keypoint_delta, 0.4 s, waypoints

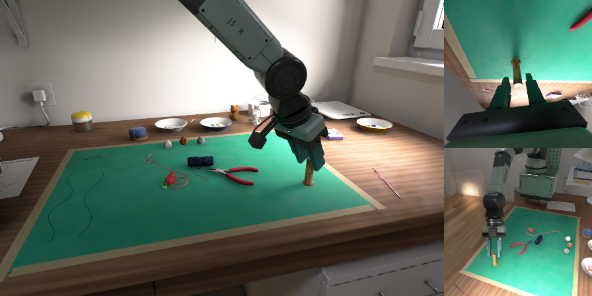R 187 266 551, 41 87 28, -56 0 83, 33. Camera 327, 0 40 92, 100 1 0

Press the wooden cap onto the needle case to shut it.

R480447487
